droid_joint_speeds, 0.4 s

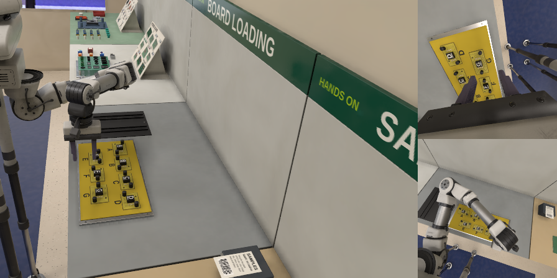R joints -12 102 69 131 67 97 -31, 426 -275 1030, 0 0 -100, -100 2 0, 50. Torso joints 627. Base. Camera 439 -1419 1729, 30 82 -48, 95 -29 9

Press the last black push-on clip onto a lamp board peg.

done
